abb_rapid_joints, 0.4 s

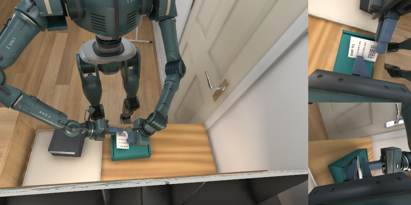R joints 65 45 -111 90 -3 24 -33, 432 -67 85, 14 88 -45, 6 44 90, 14. L joints 44 7 -50 67 61 -81 -64, 485 -32 74, -11 -45 -89, -97 24 0, 0. Torso joints 495. Base. Camera 763 -159 875, -46 32 -83, 36 92 16
T_ROB_R: MoveAbsJ [64.6,45.1,-110.5,90.2,-3.5,23.7,-32.7], vmax, fine, tool0;
T_ROB_R: g_MoveTo 14.2;
T_ROB_L: MoveAbsJ [43.7,6.9,-50.4,67.1,60.5,-80.8,-63.6], vmax, fine, tool0;
T_ROB_L: g_MoveTo 0.0;
Set_torso [494.9];
Set_base [0.0,0.0,0.0];

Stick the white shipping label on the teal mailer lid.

T_ROB_R: MoveAbsJ [81.4,42.9,-127.7,94.4,-8.7,18.3,-19.2], vmax, fine, tool0;
Set_base [0.1,-0.1,0.0];
